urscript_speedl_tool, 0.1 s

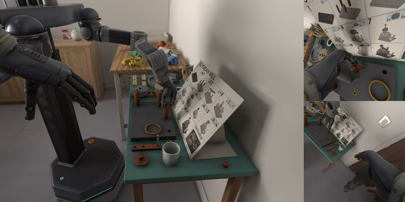R -191 207 317, 0 100 0, 94 0 34, 96, tips 15 -12 123, 21 106 124, 4 106 125, -13 107 122, -28 104 102. L 67 456 732, -20 96 -19, -67 -28 -69, 26, tips 15 -26 125, 24 -67 126, 6 -67 126, -10 -40 66, -21 -39 60. Base. Camera 1301, 0 51 86, 100 1 0

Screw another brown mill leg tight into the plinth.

speedl(in_tool([0.000, 0.000, 0.000, 0.00, 0.00, 0.00]), a=5) # right
rq_move(0) # right
set_thumb([0.000, 0.000, 0.000]) # right
set_index([0.000, 0.000, 0.000]) # right
set_middle([0.000, 0.000, 0.000]) # right
set_ring([0.000, 0.000, 0.000]) # right
set_little([0.000, 0.000, 0.000]) # right
speedl(in_tool([-0.001, -0.004, -0.002, 0.02, -0.55, 1.85]), a=5) # left
rq_move(231) # left
set_thumb([0.014, -0.095, -0.058]) # left
set_index([-0.007, 0.054, -0.022]) # left
set_middle([-0.004, 0.047, -0.023]) # left
set_ring([0.000, 0.000, 0.000]) # left
set_little([0.000, 0.000, 0.000]) # left
set_base([0.000, 0.000, 0.00])
